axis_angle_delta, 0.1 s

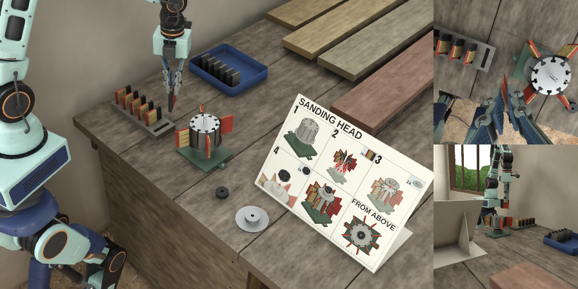R 403 -242 230, -1 2 -100, 36 -93 -2, 8. Base. Camera -578 -928 1105, 65 35 -68, 50 -87 3

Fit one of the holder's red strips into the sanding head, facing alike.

position: -0.3 -0.9 0.5; rotation: 0.00 -0.02 1.00 24.3; gripper: 0.0
base: 0.0 0.0 0.0
